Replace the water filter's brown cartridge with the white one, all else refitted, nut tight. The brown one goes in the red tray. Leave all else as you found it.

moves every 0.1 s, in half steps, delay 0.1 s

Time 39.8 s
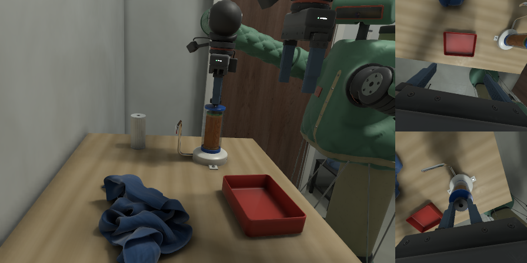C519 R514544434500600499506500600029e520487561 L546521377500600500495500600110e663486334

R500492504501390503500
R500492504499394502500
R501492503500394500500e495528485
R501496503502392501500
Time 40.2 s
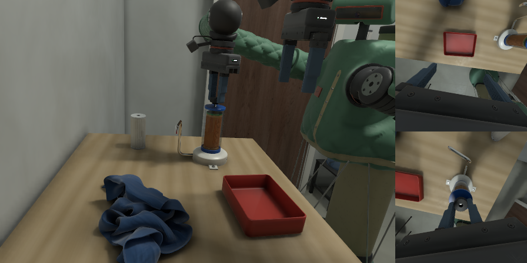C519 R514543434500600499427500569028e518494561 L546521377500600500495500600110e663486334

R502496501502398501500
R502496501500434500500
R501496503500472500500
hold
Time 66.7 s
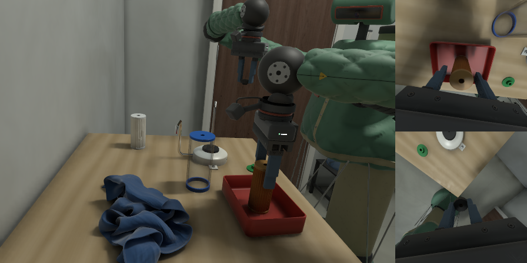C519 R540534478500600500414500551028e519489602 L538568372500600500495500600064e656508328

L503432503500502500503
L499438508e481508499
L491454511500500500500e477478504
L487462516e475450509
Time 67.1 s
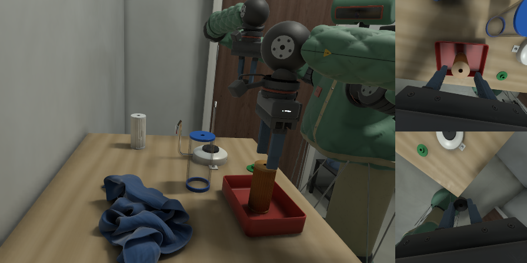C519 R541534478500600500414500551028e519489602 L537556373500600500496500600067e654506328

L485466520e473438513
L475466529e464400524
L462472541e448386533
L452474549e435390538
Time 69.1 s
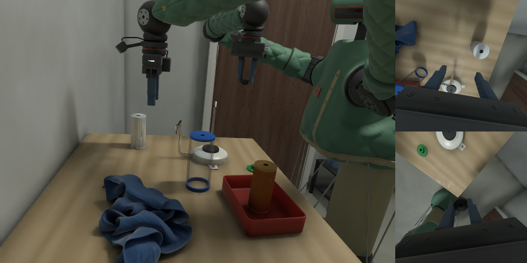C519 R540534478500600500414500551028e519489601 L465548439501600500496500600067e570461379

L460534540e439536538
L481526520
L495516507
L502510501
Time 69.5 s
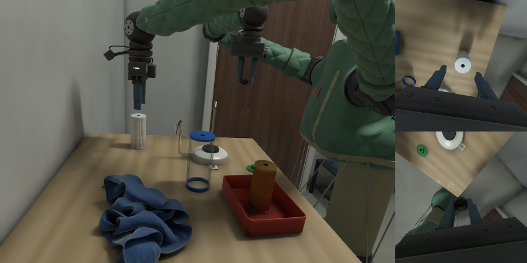C519 R540534478500600500414500551028e519488601 L458554445501600500496500600067e564464383

L502504501
hold
hold
hold
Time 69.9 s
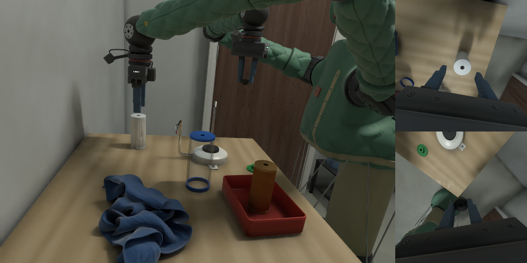C519 R541534478500600500414500551028e519489601 L458556446500600500496500600067e563465384

hold
L501502503
L500512504
L498528504
L498540504
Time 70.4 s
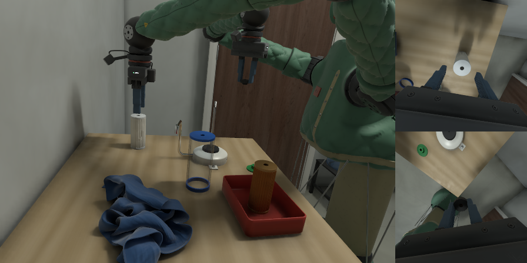C519 R541534478500600500414500551028e519489601 L457558446500600500496500600067e562465384

L498544504
L501542503
L502530501
L504516502
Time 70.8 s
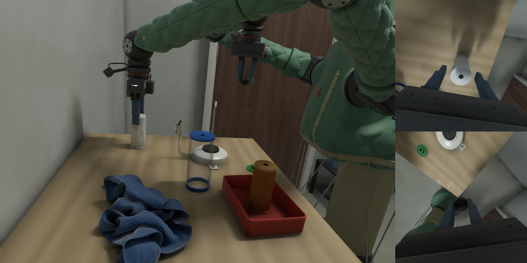C519 R540534478500600500414500551028e519489601 L457567446500600500496500600067e560469384

L503506503
hold
hold
L502496501500500500460
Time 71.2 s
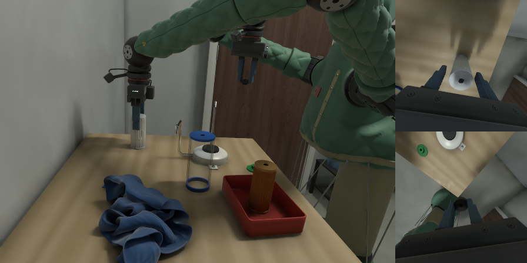C519 R541534478500600500414500551028e519489601 L457570446500600500496500600067e559470384

L502496501500500500460
L502496501500500500460
L501496503500500500460
L501496503499500502490
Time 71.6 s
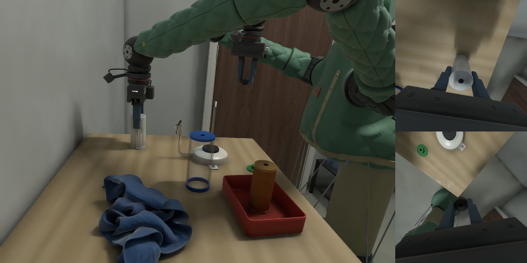C519 R540534478500600500414500551028e519489601 L457570446500600500496500600045e559470384

L501496503499500502490
L504496502500500500490
hold
hold
L501496503
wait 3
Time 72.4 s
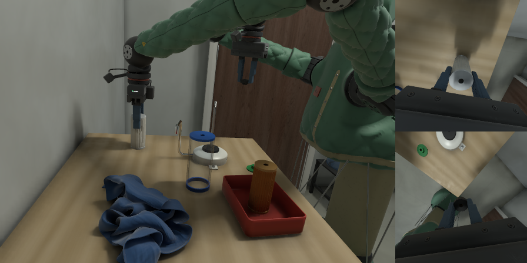C519 R540534478500600500414500551028e519489601 L457570446500600500496500600045e559470384

L502484501
L502470501
L504446502
L506424502
L508402501
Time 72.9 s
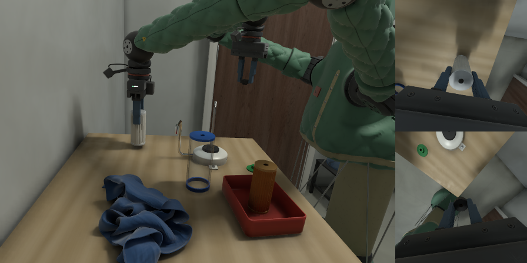C519 R540534478500600500414500551028e519489601 L457565446500600500496500600045e561468384

L513388499
L522382498
L530382495
L544390492
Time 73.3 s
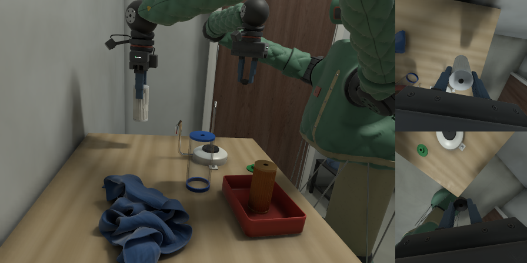C519 R541534478500600500414500551028e519489601 L459544446500600500496500600045e567459383

L558398489e540480477
L577414486e544508451
L592432482e551518439
L602458477e558514442
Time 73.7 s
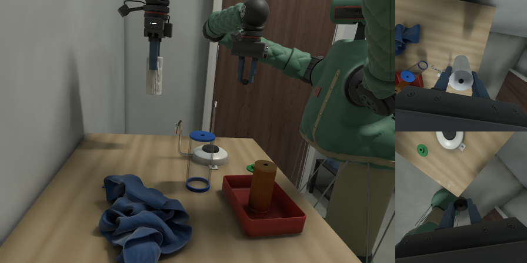C519 R541534478500600499414500551028e519489601 L473522443499600500496500600045e582455373

L611478478e566510445
L615494478e568516444
L615500478e569522442
L606506479e567516454
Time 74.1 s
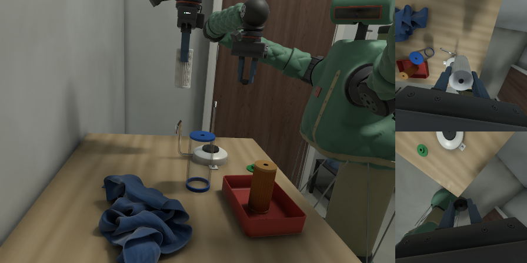C519 R541534478500600500414500551028e519489601 L492518438499600500496500600045e595456364

L595510480e559514462
L570514488
L546516493
L522514498
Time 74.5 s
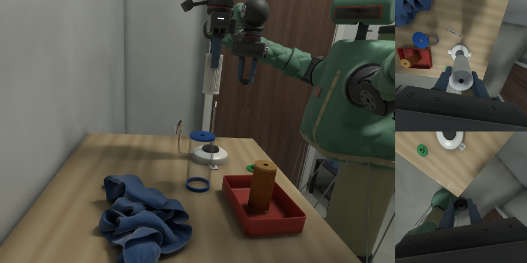C519 R541534478500600500414500551028e519489602 L512521434499600500496500600045e610460353

L508506501
L503500503
hold
hold
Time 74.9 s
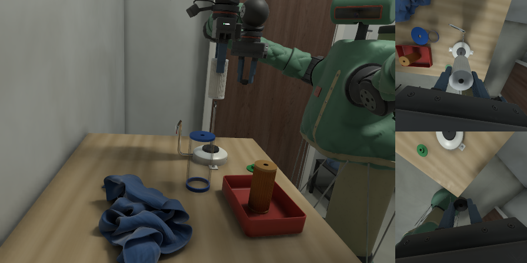C519 R540534478500600500414500551028e519489601 L514523434500600500496500600045e611460353

hold
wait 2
L501496503
L500498504
hold
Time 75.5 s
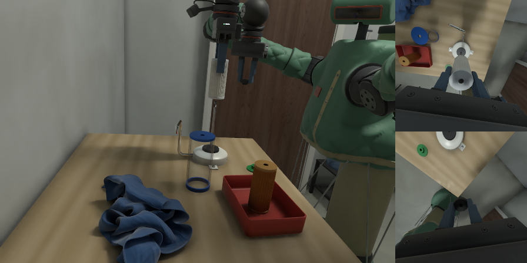C519 R540534478500600500414500551028e519489601 L514522434500600500496500600045e611460353

L501496503
hold
hold
L504502502
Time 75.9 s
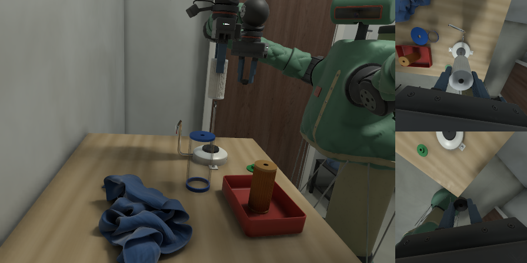C519 R540534478500600500414500551028e519489601 L513522434500600500496500600045e610460353

L504508502
L504514502
L501514503
L501516503
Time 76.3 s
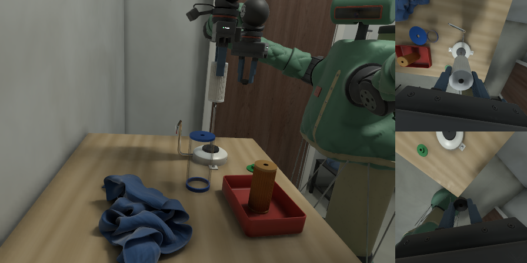C519 R540534478500600500414500551028e519489601 L514525434500600500496500600045e610461353

L502522501
L502538501
L502556501
L501572503e474530494
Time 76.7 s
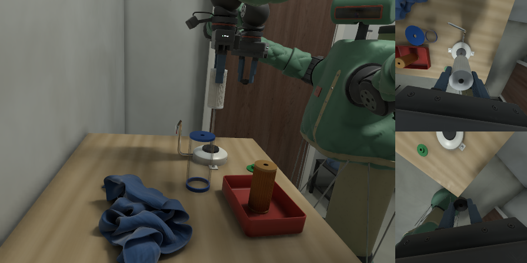C519 R541534478500600500414500551028e519489601 L514531434500600500496500600045e609462352

L501580503e473534493
L502582501e473532493
L502582501e474528496
L502578501e473526498
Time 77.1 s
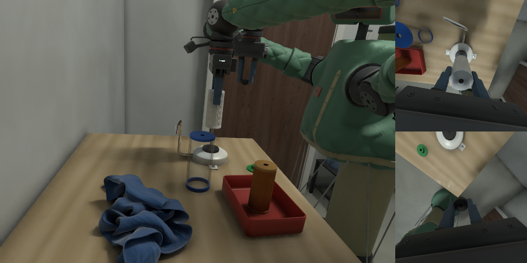C519 R540534478500600500414500551028e519489601 L514546434501600500496500600045e606467351

L502574501e472526499
L502556501
L502542501
L502526501
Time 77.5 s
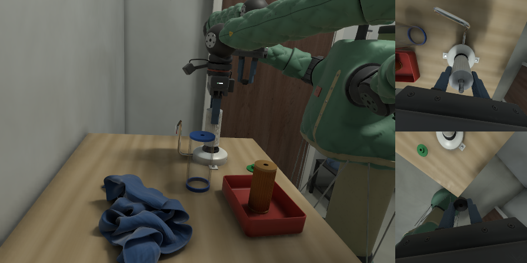C519 R540534478500600500414500551028e519489601 L514558434500600500496500600045e603471350

L502520501
hold
hold
hold
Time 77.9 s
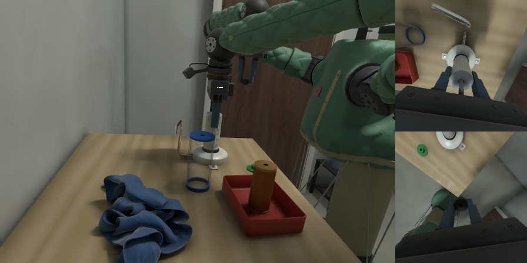C519 R541534478500600500414500551028e519489601 L514560434500600500496500600045e602471350

hold
L502512501500500500520
hold
hold
hold
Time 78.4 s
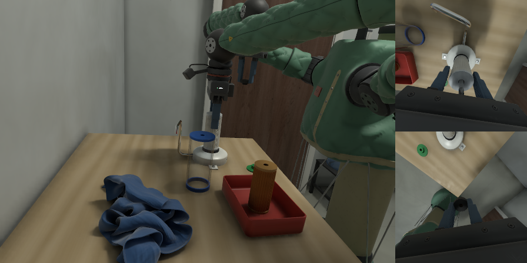C519 R540534478500600500414500551028e519489601 L514562434500600500496500600063e602471350

L503492503
L503482503
L503470503
L501452503
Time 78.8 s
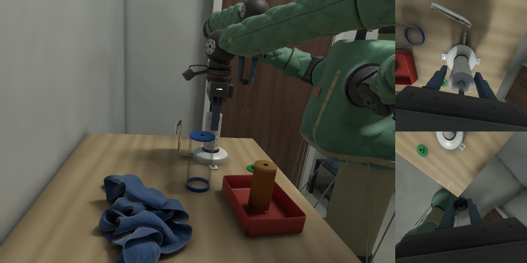C519 R541534478500600500414500551028e519489601 L514561434500600500496500600065e602471350

L501432503
L501418503e509484504
L504412502e509486504
L512426496
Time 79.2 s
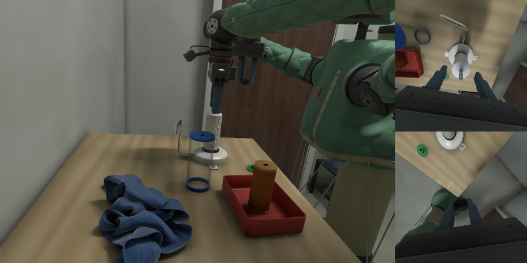C519 R540534478500600500414500551028e519489601 L514545434500600500496500600065e606467351

L525444493500500500480
L550462484
L575476475
L591490468
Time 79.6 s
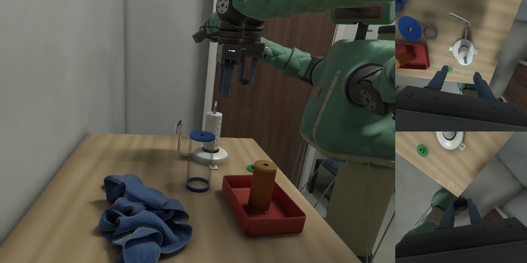C519 R540534478500600500414500551028e519489601 L521537431500600500496500600050e612467348

L592504466e565564453
L584532470e556576454
L568560476e539578462
L552586484e526574469
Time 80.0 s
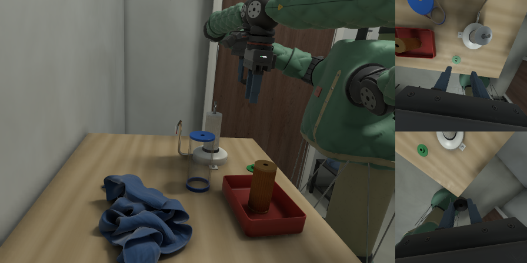C519 R541534478500600500414500551028e519489602 L539543424499600500496500600045e630484336

L539600488e511568479
L525602493e502552484
L517602496e494542489
L512592498e490532494
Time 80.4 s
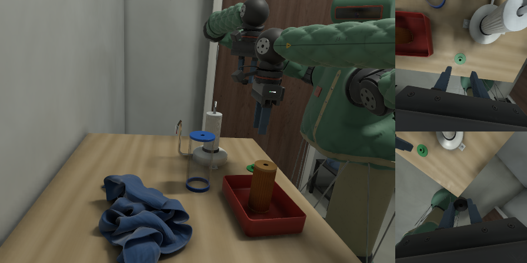C519 R540534478500600500414500551028e519489602 L545564422500600500496500600045e632496332

L506570500e486520498
L504546502
L504526502
L502514501
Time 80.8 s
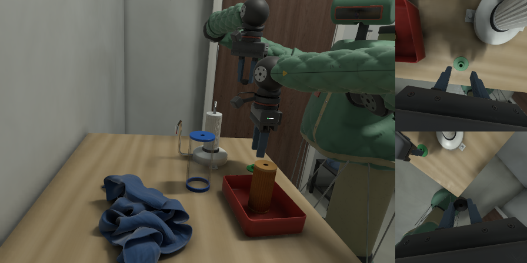C519 R540534478500600500414500551028e519489602 L546575421500600500496500600045e631499332

L502506501
L501500503
hold
hold
hold
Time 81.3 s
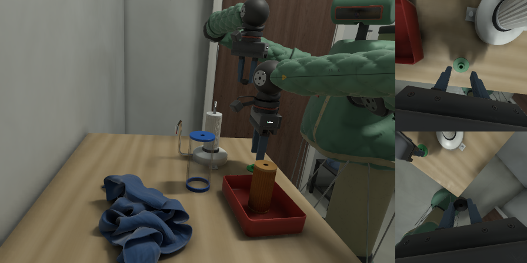C519 R541534478500600500414500551028e519489602 L546577421500600500496500600045e631499332

L502504501
L502514501
L501530503
L499538502
L502532501
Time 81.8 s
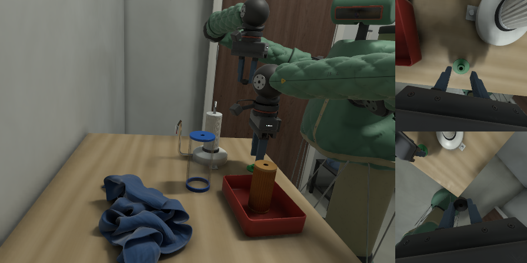C519 R541534478500600500414500551028e519489602 L546582422500600500496500600045e629500332

L502520501
hold
L501500503
hold
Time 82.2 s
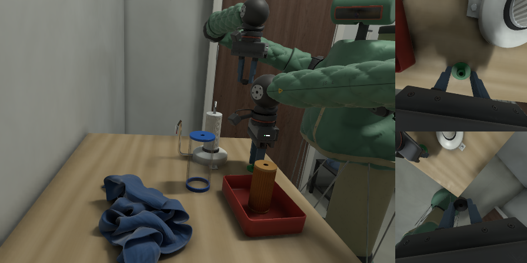C519 R540534478500600500414500551028e519489602 L545586421500600500496500600045e629500332

L502498501500500500460
L502496501500500500460
L502496501500500500460
L501496503500500500470
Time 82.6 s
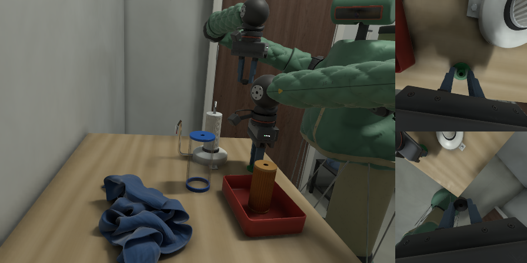C519 R540534478500600500414500551028e519489602 L545586421500600500496500600019e629500332

hold
hold
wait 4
L504486502
L504474502
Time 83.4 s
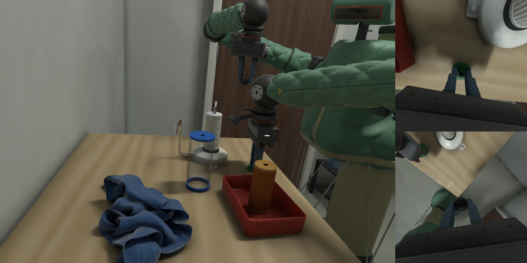C519 R540534478500600500414500551028e519489602 L545586421500600500496500600019e628500332

L502452501e504498500
L499430502e506490500
L498410504e507478503
L496394505e503468508
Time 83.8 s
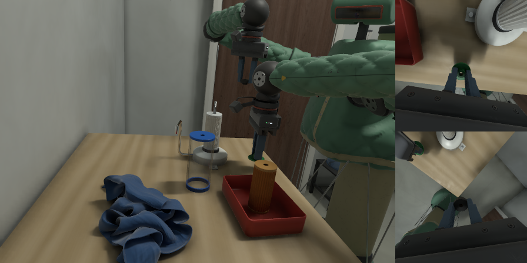C519 R541534478500600500414500551028e519489602 L545576421500600500496500600019e631500332

L493386506e497462512
L488386508e492452514
L480388511e485440520
L471392514e476432527
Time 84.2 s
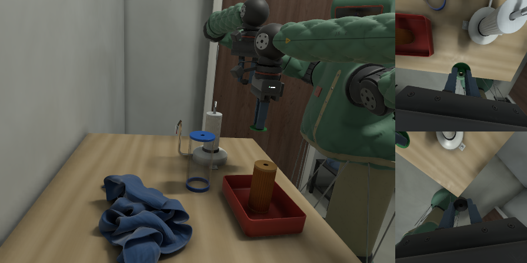C519 R541534478500600500414500551028e519489602 L542550423500600500496500600019e632489334

L457408519e461426536
L443426524e449426540
L427454531e433428548
L416478535e420436552
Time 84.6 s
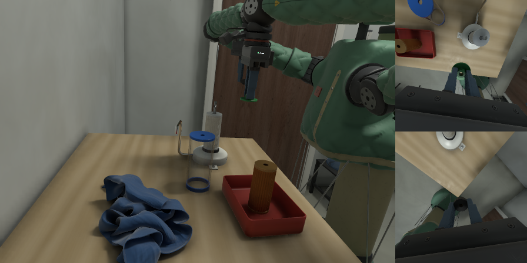C519 R540534478500600500414500551028e519489602 L533536426500600500496500600019e626477339

L418500536e417452550
L424508532499500502500e423466544
L448514522
L472516515
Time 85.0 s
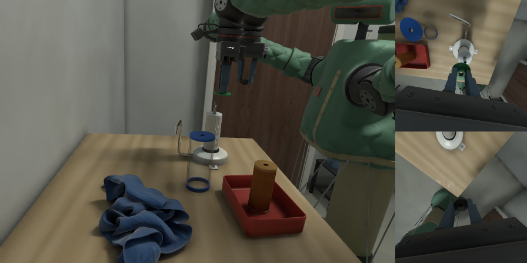C519 R540534478500600500414500551028e519489601 L516536433501600500496500600019e612466349

L489512506
L498506504
hold
hold
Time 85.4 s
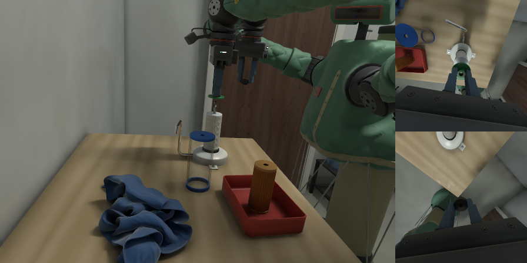C519 R541534478500600500414500551028e519489601 L514539434500600500496500600019e608465351

hold
L502504501
L504510502
L504514502
